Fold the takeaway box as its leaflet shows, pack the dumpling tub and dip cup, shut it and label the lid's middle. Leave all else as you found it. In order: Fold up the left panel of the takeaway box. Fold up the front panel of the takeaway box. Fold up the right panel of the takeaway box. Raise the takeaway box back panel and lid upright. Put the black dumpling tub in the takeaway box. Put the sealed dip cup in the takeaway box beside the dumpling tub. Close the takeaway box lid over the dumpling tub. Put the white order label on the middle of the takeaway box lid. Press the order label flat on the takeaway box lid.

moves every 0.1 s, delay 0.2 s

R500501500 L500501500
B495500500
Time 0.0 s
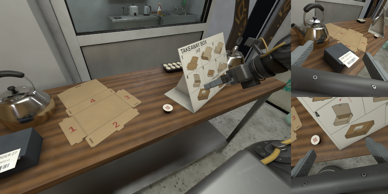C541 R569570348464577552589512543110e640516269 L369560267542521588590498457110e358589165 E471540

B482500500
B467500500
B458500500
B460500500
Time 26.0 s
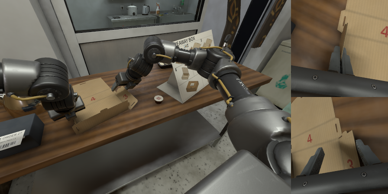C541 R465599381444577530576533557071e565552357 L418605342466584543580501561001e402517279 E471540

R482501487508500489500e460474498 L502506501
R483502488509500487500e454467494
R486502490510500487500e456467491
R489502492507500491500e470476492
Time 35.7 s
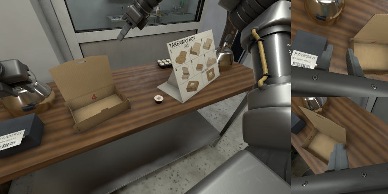C541 R474537380435575513519500598000e571507343 L407560325472580553588500547030e389488243 E471540

R500500499 L500500499
hold
R501500499
hold
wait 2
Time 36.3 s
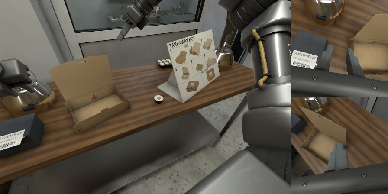C541 R474536380435575513519500598000e571507343 L407559325472580553588500547030e389488243 E471540

B500500498
B500500492
B500500484
B500500475
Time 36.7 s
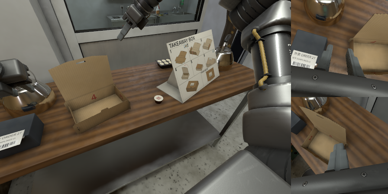C541 R474536380435575513519500598000e571507343 L407559325472580553588499547030e389488243 E471540

L502501501 B500500467
R502501500 L502501501 B500500459
B500500452
B500500445
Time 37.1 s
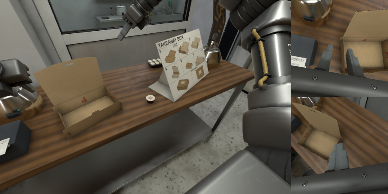C541 R474536380435575513519500598000e569507344 L407559325472580553588499547030e389488241 E471540

R501501500 L501501500 B500500439
R501501500 B500500433
R502501500500501500500 B500500429
L501500500 B500500426
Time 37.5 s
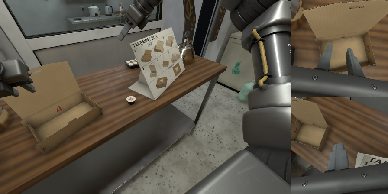C541 R474536380435575513519500598000e571507342 L407560325472580553588499547030e389488243 E471540

B500500421
B500500420
L501501500 B500500419
B500500418
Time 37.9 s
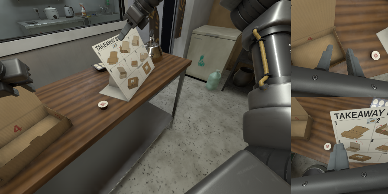C541 R475536380435575513520500598000e568507344 L407559325472580553588500547030e388488240 E471540

B500500418
B500500420
B500500423
B500500424
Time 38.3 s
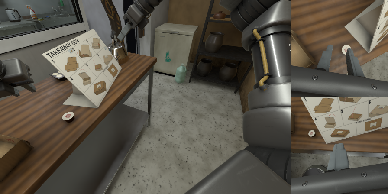C541 R475536380435575513520500598000e568507344 L407560325472580553588500547030e388488240 E471540

B500500428
B500500433
B500500439
B500500446
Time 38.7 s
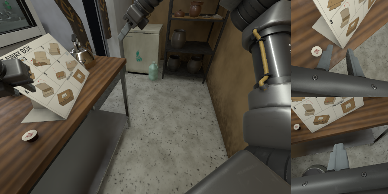C541 R475536380435575513520500598000e571507342 L407560325472580553588500548030e389488243 E471540

L499501498 B500500453
B500500460
R498501499 B500500467
B500500475
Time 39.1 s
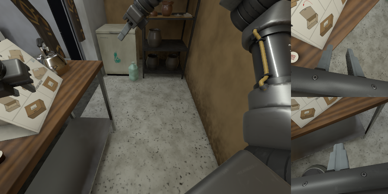C541 R475536380435575513520500598000e569507343 L407560325472580553588500548030e389488241 E471540

L499501499 B500500484
R498501500500499500500 L498501499 B500500492
B505500498
B517500501
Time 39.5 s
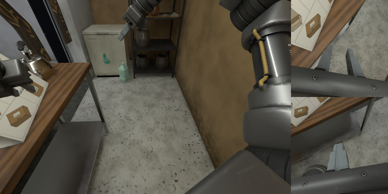C541 R474536380435575513520500598000e571507342 L407559325472580553588500548030e389488243 E471540

B531500501
R497504505 B543500501
B552500500
B558500500
